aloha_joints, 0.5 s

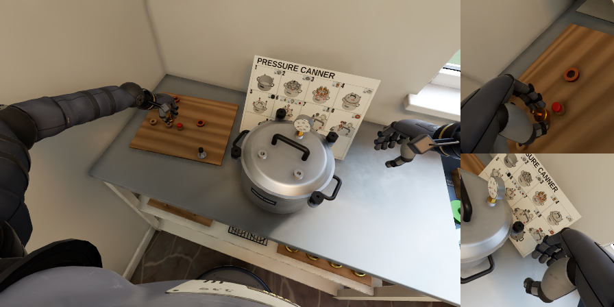R joints 14 42 0 123 47 -90 9, 482 -300 277, 0 0 -100, 96 27 0, 34, tips 16 22 124, 21 71 125, 4 72 125, -13 72 121, -28 74 109. L joints 63 48 -91 63 78 -26 7, 647 360 86, 0 0 -100, -97 23 0, 18, tips 15 -29 124, 24 -63 125, 7 -63 125, -10 -40 59, -21 -39 54. Torso joints 889. Base. Head 12 57. Camera 119 14 728, 54 11 -84, 20 -98 0
[1.102, 0.845, -1.590, 1.106, 1.362, -0.459, 0.121, 0.19, 0.015, -0.029, 0.124, 0.024, -0.063, 0.125, 0.007, -0.063, 0.125, -0.010, -0.040, 0.059, -0.021, -0.039, 0.054, 0.251, 0.730, -0.008, 2.145, 0.816, -1.575, 0.163, 0.36, 0.016, 0.022, 0.124, 0.021, 0.071, 0.125, 0.004, 0.072, 0.125, -0.013, 0.072, 0.121, -0.028, 0.074, 0.109, 0.889, 0.000, 0.000, 0.000, 0.201, 0.991]

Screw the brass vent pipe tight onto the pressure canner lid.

[1.195, 0.964, -1.599, 1.565, 1.434, -0.590, -0.131, 0.04, 0.017, -0.046, 0.120, 0.023, -0.054, 0.122, 0.006, -0.055, 0.122, -0.010, -0.042, 0.056, -0.021, -0.040, 0.052, 0.249, 0.730, -0.008, 2.144, 0.815, -1.572, 0.162, 0.36, 0.015, 0.022, 0.124, 0.022, 0.072, 0.125, 0.004, 0.072, 0.125, -0.013, 0.072, 0.121, -0.028, 0.074, 0.109, 0.890, 0.000, 0.000, 0.000, 0.201, 0.991]
